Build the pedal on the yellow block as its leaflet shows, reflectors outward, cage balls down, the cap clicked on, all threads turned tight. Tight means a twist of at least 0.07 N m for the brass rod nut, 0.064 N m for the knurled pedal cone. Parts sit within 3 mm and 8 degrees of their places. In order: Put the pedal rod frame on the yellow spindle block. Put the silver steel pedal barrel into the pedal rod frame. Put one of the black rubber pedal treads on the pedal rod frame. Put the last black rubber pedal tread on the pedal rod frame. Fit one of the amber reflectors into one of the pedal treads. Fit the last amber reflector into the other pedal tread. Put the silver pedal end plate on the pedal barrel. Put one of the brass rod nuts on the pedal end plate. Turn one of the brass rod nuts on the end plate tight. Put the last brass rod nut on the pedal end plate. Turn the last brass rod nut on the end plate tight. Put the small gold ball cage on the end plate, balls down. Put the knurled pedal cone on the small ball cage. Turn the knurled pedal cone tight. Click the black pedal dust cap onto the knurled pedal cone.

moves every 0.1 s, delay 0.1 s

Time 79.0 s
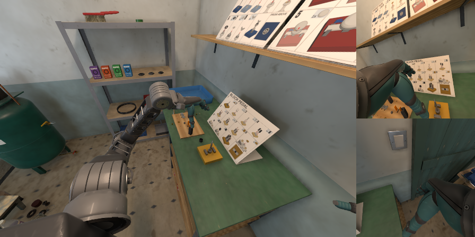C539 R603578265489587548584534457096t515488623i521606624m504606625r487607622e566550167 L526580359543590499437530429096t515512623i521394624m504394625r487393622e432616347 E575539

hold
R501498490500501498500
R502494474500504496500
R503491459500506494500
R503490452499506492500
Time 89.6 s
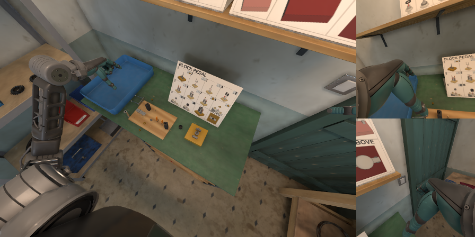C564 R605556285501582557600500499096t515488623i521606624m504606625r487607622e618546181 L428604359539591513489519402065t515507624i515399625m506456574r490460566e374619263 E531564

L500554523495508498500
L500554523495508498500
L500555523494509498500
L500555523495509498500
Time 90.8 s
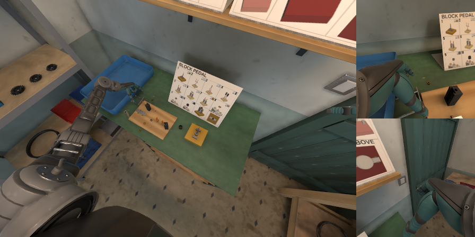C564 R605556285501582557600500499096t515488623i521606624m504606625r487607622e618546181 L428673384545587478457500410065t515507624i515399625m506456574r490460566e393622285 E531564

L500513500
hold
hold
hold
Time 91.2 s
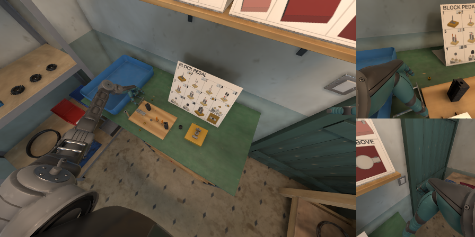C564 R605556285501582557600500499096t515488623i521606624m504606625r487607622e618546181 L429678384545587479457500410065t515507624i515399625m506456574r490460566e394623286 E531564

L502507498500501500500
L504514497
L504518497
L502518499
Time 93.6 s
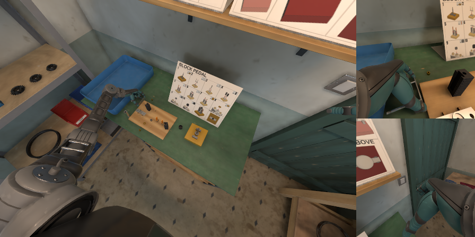C564 R605556285501582557600500499096t515488623i521606624m504606625r487607622e618546181 L430686383544587478456500410051t515499625i515410626m506456567r490460559e397624286 E531564

L502493499503500506500
L504487497505500512500m501500497r500499498
L505484497507501514500
L505485497507501513500
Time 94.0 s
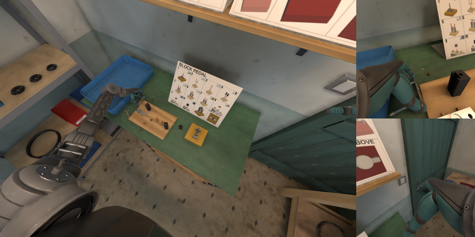C564 R605556285500582557600500499096t515488623i521606624m504606625r487607622e618546181 L430682383533593483456500410051t515499625i515410626m506456564r490459557e394625283 E531564

L504490498504500508500m500499499r500498499
hold
hold
hold
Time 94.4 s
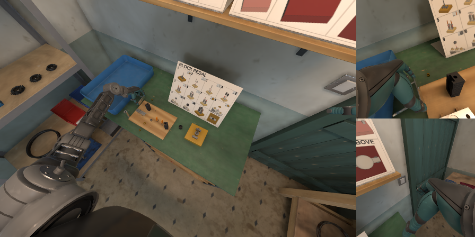C564 R605556285500582557600500499096t515488623i521606624m504606625r487607622e618546181 L431679382524596488456500410051t515499625i515410626m507455563r490457555e390624280 E531564

L497506502498500495500
L494511503497499491500
L494511503496499490500
L496510502495500490500
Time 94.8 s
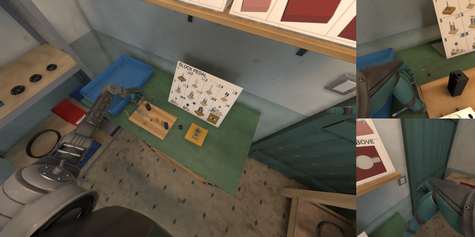C564 R605556285501582557600500499096t515488623i521606624m504606625r487607622e618546181 L430682383532593485456501410051t515499625i515410626m507455563r490457555e392624281 E531564

L497509503495500489500
L498509502495500489500
hold
L499501500499500498500
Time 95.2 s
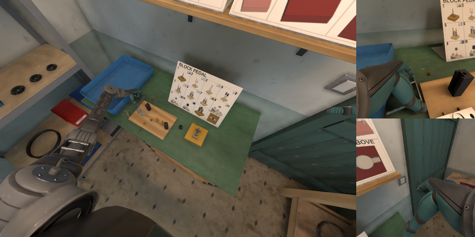C564 R605556285501582557600500499096t515488623i521606624m504606625r487607622e618546181 L430686383547586478456501410052t515499625i515410626m507455563r490457555e397624287 E531564

hold
hold
Lt501473499i501526498
Lt502464497i502535496
Lt503463496i503536495
L500500500t502462496
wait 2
L502496499503500507500
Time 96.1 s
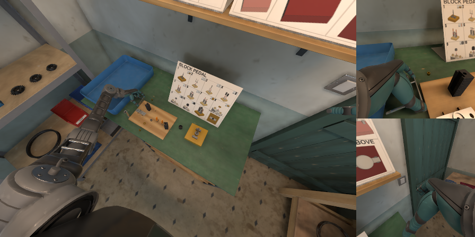C564 R605556285501582557600500499096t515488623i521606624m504606625r487607622e618546181 L429686383547585478456501410051t515498625i515410626m507455563r490457555e397624287 E531564

L504491498506500513500
L505489497507500515500
L505490498508500515500
L505490498508500516500
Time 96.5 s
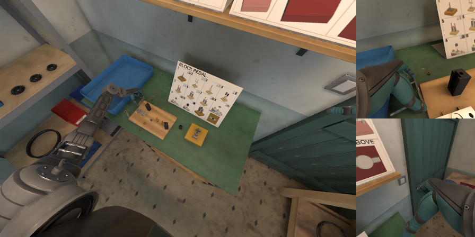C564 R605556285500582557600500499096t515488623i521606624m504606625r487607622e618546181 L430683383530594486456500410051t515498625i515410626m507455563r490457555e391624281 E531564

L505490497507500516500
L505490497507500515500
L505490498507500514500
L503494499504500509500
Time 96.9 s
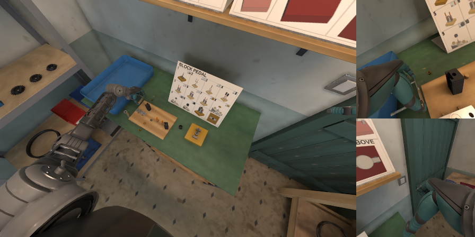C564 R605556285500582557600500499096t515488623i521606624m504606625r487607622e618546181 L431679382510599495456500410051t515498625i515410626m507455563r490457555e387623278 E531564

hold
hold
hold
L504487497503500505500
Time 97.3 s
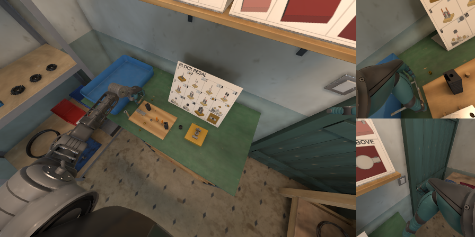C564 R605556285501582557600500499096t515488623i521606624m504606625r487607622e618546181 L432678382502600499456500410051t515498625i515410626m507455563r490457555e387623278 E531564

L508475494506500510500
L510470492507501513500
L512470490507501514500
L515472489507500515500
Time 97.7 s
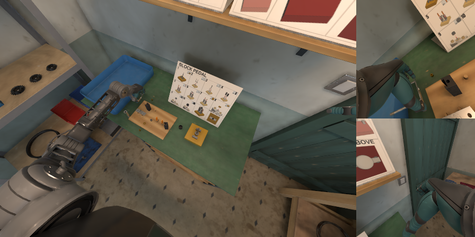C564 R605556285500582557600500499096t515488623i521606624m504606625r487607622e618546181 L434667380487599508456501410051t515498625i515410626m507455563r490457555e384621277 E531564

L518476487507500516500
L522481485507500516500
L524486483508501516500
L525490481508501516500
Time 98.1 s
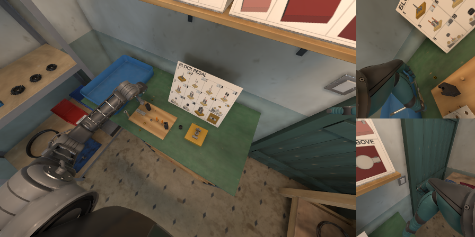C564 R605556285501582557600500499096t515488623i521606624m504606625r487607622e618546181 L442657374464591518456500410051t515498625i515410626m507455563r490457555e386622279 E531564

L526492480508500516500
L527494480508500515500
L527495480508501515500
L527495480507501516500
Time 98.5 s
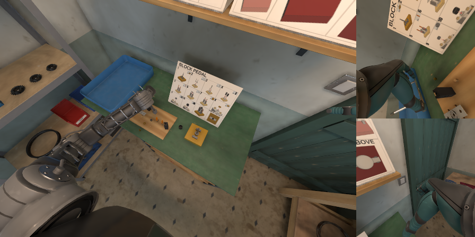C564 R605556285501582557600500499096t515488623i521606624m504606625r487607622e618546181 L451654367446580528455501411051t515498625i515410626m507455563r490457555e392625281 E531564

L527494481508500516500
L527494481508500516500e526508509
L526495480508500516500
L526495480508500516500
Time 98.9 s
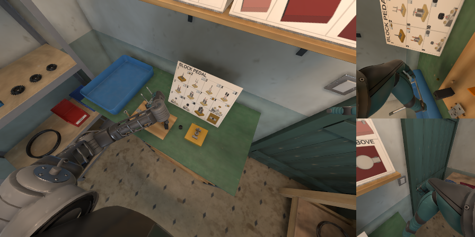C564 R605556285501582557600500499096t515488623i521606624m504606625r487607622e618546181 L462651359430561537454501411051t515498625i515410626m507455563r490457555e402629284 E531564

L526496480508500516500
L525496482507500515500
L521496485506501513500
L512497491e514505497
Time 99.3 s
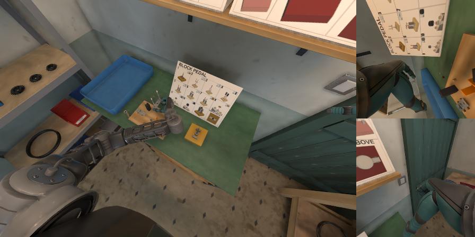C564 R605556285501582557600500499096t515488623i521606624m504606625r487607622e618546181 L473648350418538543454500411051t515498625i515410626m507455563r490457555e414632285 E531564

L503500497501500502500
hold
L500500501
hold
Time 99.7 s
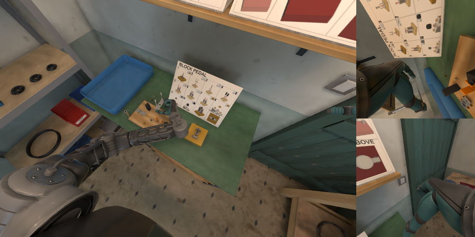C564 R605556285501582557600500499096t515488623i521606624m504606625r487607622e618546181 L476647348416531544453500412051t515498625i515410626m507455563r490457555e418634284 E531564

hold
B500499500
B500493500
B500482500
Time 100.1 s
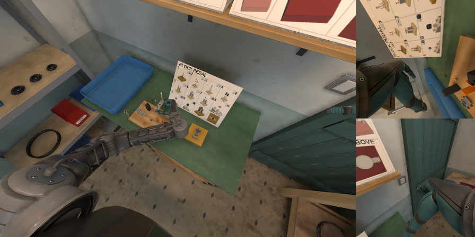C564 R605556285500582557600500499096t515488623i521606624m504606625r487607622e618546181 L476647348416531544453500412051t515498625i515410626m507455563r490457555e418634284 E531564

B500469500
B501458500
B501449500
B500442500
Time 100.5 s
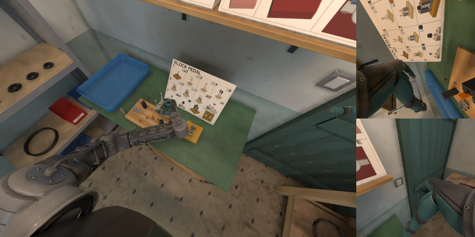C564 R605556285501582557600500499096t515488623i521606624m504606625r487607622e621546180 L476647348416531544453500412051t515498625i515410626m507455563r490457555e421634283 E531564

B500438501
B500436501
Lt503463496 B500438500
B500442500
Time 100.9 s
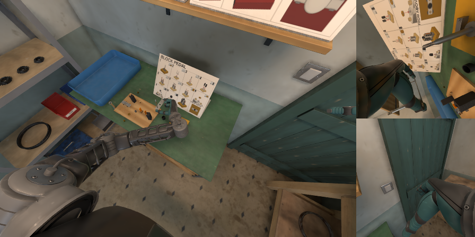C564 R605556285501582557600500499096t515488623i521606624m504606625r487607622e618546181 L476647348416531544453500412051t515498625i515410626m507455563r490457555e418634284 E531564

B500449500
B500458500
B500469500
B500481500
